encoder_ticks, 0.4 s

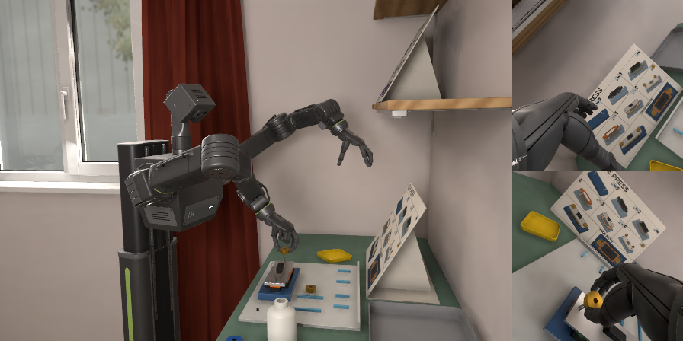R joints 112 14 -116 128 55 -69 111, 404 32 101, 1 0 -100, 97 25 1, 24, tips 13 22 104, 21 58 105, 5 60 105, -8 36 47, -18 35 42. L joints 139 52 -119 95 96 -70 40, 559 270 343, 0 0 -100, -100 0 0, 81, tips 13 10 103, 18 -89 104, 3 -90 105, -11 -90 102, -24 -88 86. Torso joints 673. Base. Camera 939 -1207 527, -45 88 -13, 89 45 -2
3326,2205,723,3502,2671,1262,3310,24,13,22,104,21,58,105,5,60,105,-8,36,47,-18,35,42,3630,2639,693,3129,3140,1252,2505,81,13,10,103,18,-89,104,3,-90,105,-11,-90,102,-24,-88,86,673,0,0,2048

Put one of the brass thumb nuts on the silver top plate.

3320,2197,719,3505,2658,1253,3323,9,14,39,100,19,48,103,5,53,103,-8,36,47,-18,35,42,3630,2640,693,3130,3140,1252,2505,81,13,10,103,18,-89,104,3,-90,105,-11,-90,102,-24,-88,86,673,0,0,2048
